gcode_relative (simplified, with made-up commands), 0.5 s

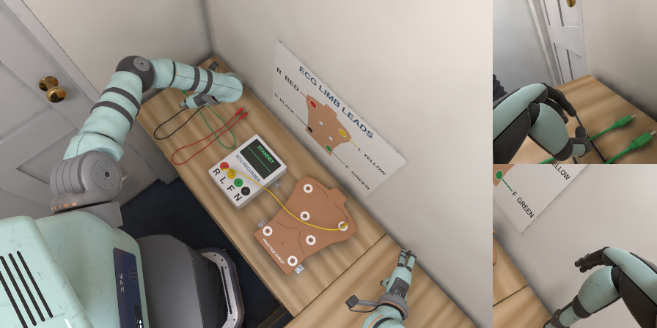R 661 -57 142, 32 28 -91, 68 60 42, 81, tips 13 -10 103, 18 89 104, 3 90 105. L 236 611 48, -21 55 -81, 94 35 0, 10, tips 14 -23 91, 14 -55 92, 5 -37 63. Base. Camera 317 -25 1056, 5 34 -94, 97 -23 -3

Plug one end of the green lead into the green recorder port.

T2 G91 G1 X-2.9 Y2.8 Z-8.2 A0.0 B0.0 C0.0 S10.6
